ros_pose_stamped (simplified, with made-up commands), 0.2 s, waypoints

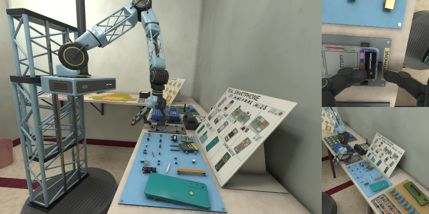R 499 105 15, -5 -1 -100, -97 -25 5, 30, tips 0 -28 158, 30 117 163, 0 26 160, -30 121 160. Camera 740 -684 314, -25 94 -22, 96 27 6
pose: {position: {x: 0.4994, y: 0.1054, z: 0.0151}, orientation: {x: 0.791, y: -0.612, z: -0.014, w: 0.019}}
gripper: {position: 0.0305}
thumb: {thumb_x: 0.0000, thumb_y: -0.0282, thumb_z: 0.1582}
index: {index_x: 0.0303, index_y: 0.1172, index_z: 0.1634}
middle: {middle_x: 0.0000, middle_y: 0.0255, middle_z: 0.1602}
ring: {ring_x: -0.0303, ring_y: 0.1208, ring_z: 0.1602}

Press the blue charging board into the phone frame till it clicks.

pose: {position: {x: 0.4890, y: 0.0938, z: 0.0155}, orientation: {x: 0.790, y: -0.611, z: -0.030, w: 0.043}}
gripper: {position: 0.0301}
thumb: {thumb_x: 0.0000, thumb_y: -0.0281, thumb_z: 0.1585}
index: {index_x: 0.0303, index_y: 0.1222, index_z: 0.1595}
middle: {middle_x: 0.0000, middle_y: 0.0256, middle_z: 0.1601}
ring: {ring_x: -0.0303, ring_y: 0.1242, ring_z: 0.1574}
